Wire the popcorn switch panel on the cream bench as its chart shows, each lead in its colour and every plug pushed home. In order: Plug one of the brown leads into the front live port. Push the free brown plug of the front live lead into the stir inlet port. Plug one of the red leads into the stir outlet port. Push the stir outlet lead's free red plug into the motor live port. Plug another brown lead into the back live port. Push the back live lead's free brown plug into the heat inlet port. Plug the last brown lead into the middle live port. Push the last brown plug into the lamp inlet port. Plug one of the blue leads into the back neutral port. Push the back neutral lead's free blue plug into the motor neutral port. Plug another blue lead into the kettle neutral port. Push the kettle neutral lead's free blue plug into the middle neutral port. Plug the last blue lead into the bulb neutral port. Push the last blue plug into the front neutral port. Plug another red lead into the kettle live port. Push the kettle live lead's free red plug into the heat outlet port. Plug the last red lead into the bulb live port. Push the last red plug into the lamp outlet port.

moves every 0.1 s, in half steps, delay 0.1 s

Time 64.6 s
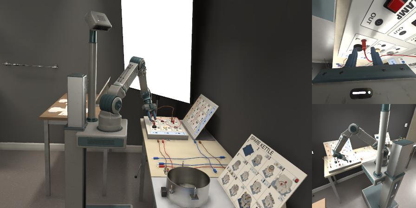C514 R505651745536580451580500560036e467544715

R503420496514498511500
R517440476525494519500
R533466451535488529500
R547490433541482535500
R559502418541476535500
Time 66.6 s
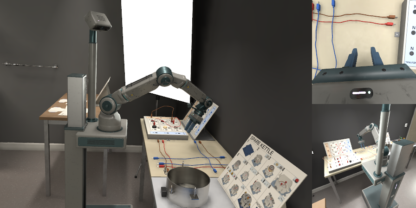C514 R561643655452587485469499595036e513553636

R579510374487426518500
R582510375483426515500
R584510374480426515500
R586510375479426511500
R589510376478426509500
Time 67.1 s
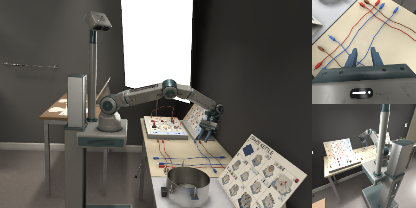C514 R581645623460575447419499559036e523571638

R591514379478426505500
R591524384479426502500
R587536394480428501500e498512470
R577548409484438499500e501520466
R563556430487452497500e502528472
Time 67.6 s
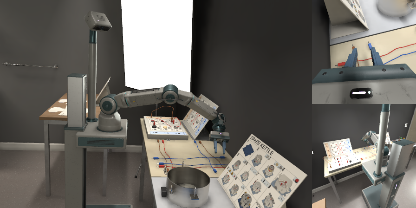C514 R602651594497562421400499503036e524578634

R547556451491468496500e503536483
R531550473496480497500
R518536486
R510520493
hold
